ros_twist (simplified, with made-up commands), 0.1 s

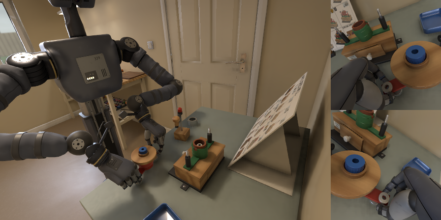R 484 -119 38, -8 24 -97, 94 33 0, 11, tips 16 27 124, 15 63 126, 7 45 63, -10 42 56, -22 41 52. L 433 26 40, 8 -24 -97, -95 -32 0, 10, tips 15 -30 124, 15 -65 125, 6 -45 62, -10 -42 56, -22 -41 51. Camera 884 -278 483, -68 59 -43, 70 70 -13

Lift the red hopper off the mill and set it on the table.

right_twist: {linear: {x: 0.000, y: 0.001, z: 0.000}, angular: {x: 0.00, y: 0.04, z: 0.01}}
right_gripper: {position: 0.000}
right_thumb: {thumb_x: 0.000, thumb_y: 0.000, thumb_z: 0.000}
right_index: {index_x: 0.000, index_y: 0.000, index_z: 0.000}
right_middle: {middle_x: 0.000, middle_y: 0.000, middle_z: 0.000}
right_ring: {ring_x: 0.000, ring_y: 0.000, ring_z: 0.000}
right_little: {little_x: 0.000, little_y: 0.000, little_z: 0.000}
left_twist: {linear: {x: 0.000, y: 0.001, z: 0.000}, angular: {x: 0.00, y: 0.00, z: 0.00}}
left_gripper: {position: 0.000}
left_thumb: {thumb_x: 0.000, thumb_y: 0.000, thumb_z: 0.000}
left_index: {index_x: 0.000, index_y: 0.000, index_z: 0.000}
left_middle: {middle_x: 0.000, middle_y: 0.000, middle_z: 0.000}
left_ring: {ring_x: 0.000, ring_y: 0.000, ring_z: 0.000}
left_little: {little_x: 0.000, little_y: 0.000, little_z: 0.000}
